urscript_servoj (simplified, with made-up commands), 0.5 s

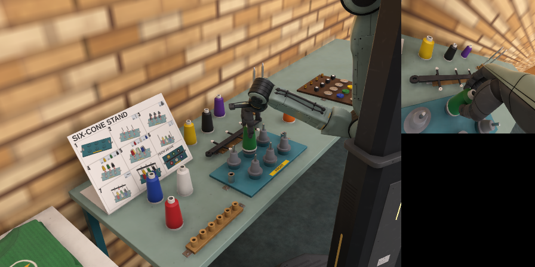R joints -49 -15 127 -36 -95 60, 379 170 951, 3 -2 -100, 94 -34 3, 38, tips 20 27 148, 30 84 150, 8 84 150, -13 51 67. Torso joints 774. Base. Camera -668 752 1667, 80 -29 -52, -38 -92 -7
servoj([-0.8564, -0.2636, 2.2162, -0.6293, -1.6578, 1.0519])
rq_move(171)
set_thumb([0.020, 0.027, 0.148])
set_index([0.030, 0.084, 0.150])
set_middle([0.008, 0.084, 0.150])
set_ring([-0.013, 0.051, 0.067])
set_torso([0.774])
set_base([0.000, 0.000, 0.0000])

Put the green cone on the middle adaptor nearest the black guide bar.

servoj([-0.8560, -0.2696, 2.1982, -0.6277, -1.6365, 1.0668])
rq_move(203)
set_thumb([0.020, 0.040, 0.146])
set_index([0.029, 0.076, 0.149])
set_middle([0.008, 0.076, 0.148])
set_ring([-0.013, 0.051, 0.068])
set_base([0.000, 0.000, 0.0002])
